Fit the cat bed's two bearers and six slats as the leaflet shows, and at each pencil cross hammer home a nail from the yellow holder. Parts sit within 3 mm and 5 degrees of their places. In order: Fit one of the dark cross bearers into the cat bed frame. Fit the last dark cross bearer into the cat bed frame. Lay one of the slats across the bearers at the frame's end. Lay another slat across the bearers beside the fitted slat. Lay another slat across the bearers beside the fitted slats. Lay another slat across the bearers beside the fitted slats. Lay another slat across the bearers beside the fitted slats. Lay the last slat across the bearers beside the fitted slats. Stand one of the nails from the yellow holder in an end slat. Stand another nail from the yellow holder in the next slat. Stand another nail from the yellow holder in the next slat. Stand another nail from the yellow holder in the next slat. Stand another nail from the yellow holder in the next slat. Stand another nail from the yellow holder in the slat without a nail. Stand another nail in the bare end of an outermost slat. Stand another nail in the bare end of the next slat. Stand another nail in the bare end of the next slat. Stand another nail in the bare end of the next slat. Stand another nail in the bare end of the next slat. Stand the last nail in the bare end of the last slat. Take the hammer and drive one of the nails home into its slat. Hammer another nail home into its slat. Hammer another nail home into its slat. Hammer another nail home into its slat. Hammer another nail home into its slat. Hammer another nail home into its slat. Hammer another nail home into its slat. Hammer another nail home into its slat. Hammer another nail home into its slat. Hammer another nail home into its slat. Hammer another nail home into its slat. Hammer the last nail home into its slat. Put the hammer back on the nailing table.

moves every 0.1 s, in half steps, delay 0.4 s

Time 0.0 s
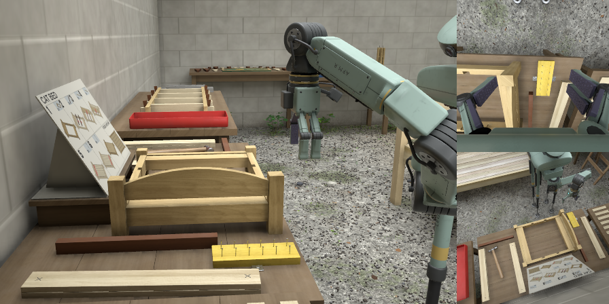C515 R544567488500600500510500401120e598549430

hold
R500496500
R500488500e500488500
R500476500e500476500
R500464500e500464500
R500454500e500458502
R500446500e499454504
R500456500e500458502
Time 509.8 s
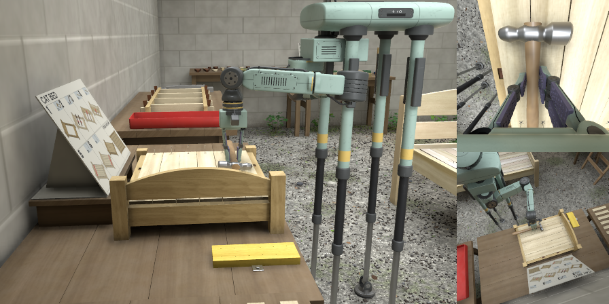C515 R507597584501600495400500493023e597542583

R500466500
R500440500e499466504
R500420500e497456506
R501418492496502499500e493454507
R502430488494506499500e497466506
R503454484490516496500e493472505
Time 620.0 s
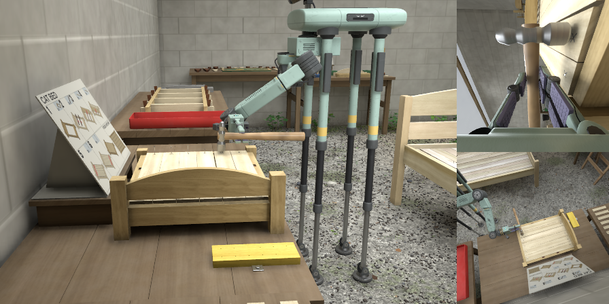C515 R513588620513504401498600504023e581533685

R516460499496500514500
R588344494503504545500
R526406500503502509500
R435532514507502467500
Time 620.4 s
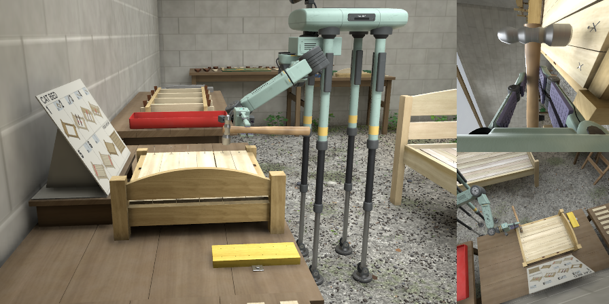C515 R515588620513506401499600506023e587530686

R419584515506502464500
R470552507501500484500
R504514503
hold
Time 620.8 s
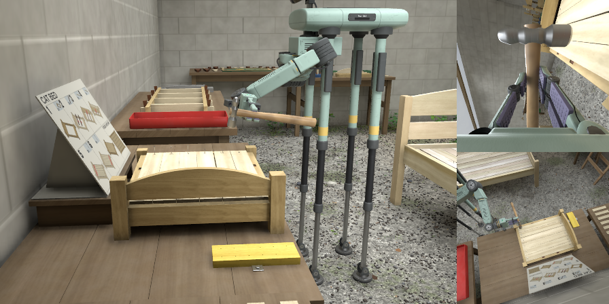C515 R521572620512507401487599505022e594522689

hold
hold
hold
hold
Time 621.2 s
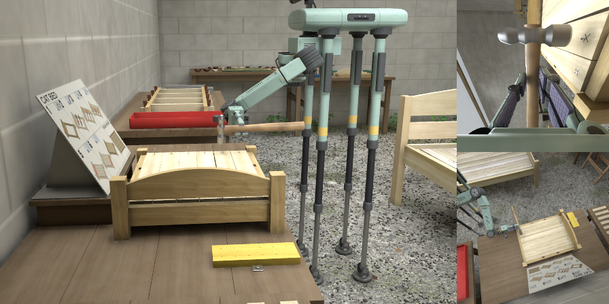C515 R514582622512507401499600507022e582528686

R553434488495504530500
R588396482492510547500e636444536
R532494491496508512500e544500505
R428650507503502456500e391590462
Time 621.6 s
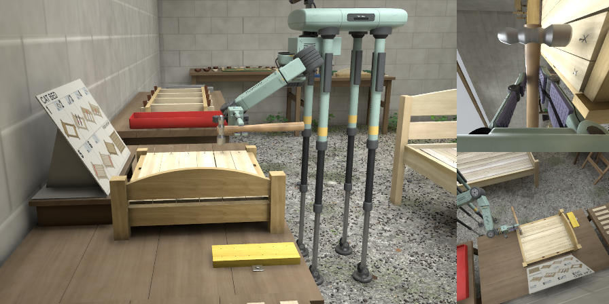C515 R513582622512507401499600507022e582528686

R413646512503500456500e380582463
R504482503497500506500e512488504
R580374496504506539500e620416535
R579364488500504538500e629438539
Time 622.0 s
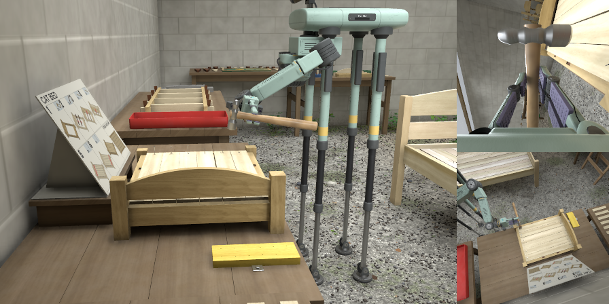C515 R521577620507507400488599506022e597522690

R510480500502502502500e534514503
R440606509505500466500e422572467
R403668513506500448500e365598458
R463562506501500482500e446536485
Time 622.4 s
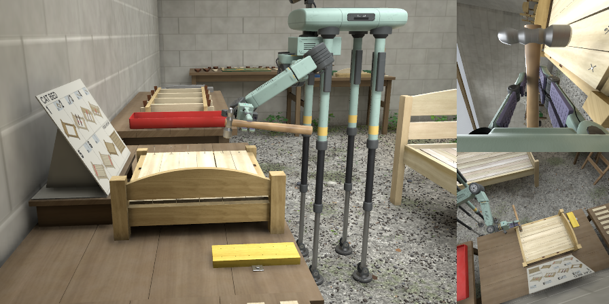C515 R523573620507505400482598504023e592526688

R558398495497502534500e589446524
R582368491502504539500e624416538
R502496500501500496500e494494501
R417646513503500454500e370578465
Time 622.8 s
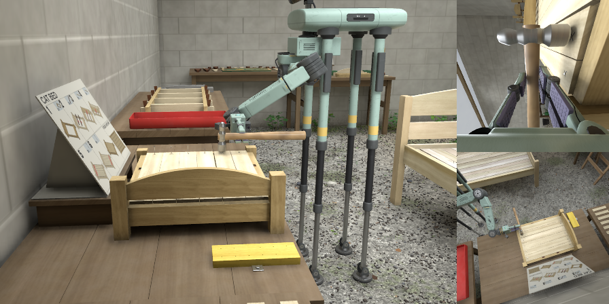C515 R513589620510503401500600503024e585535685

R461562506499500484500e448532484
R568372493493500541500e602436532
R563402496502502525500e587444524
R459576506502500472500
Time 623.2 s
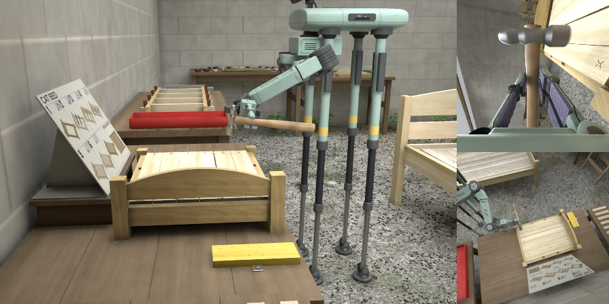C515 R519581620507508401492599508023e596528688

R415644511503500458500
R504480501496500510500
R584360495499502544500
R527458496499500508500
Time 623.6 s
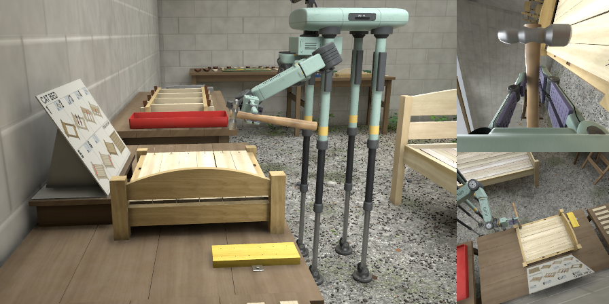C515 R523575620506508401485599507023e599526689

R423638510505500456500
R444592509500500474500
R556392495493500533500e585446528
R576382494e606432531
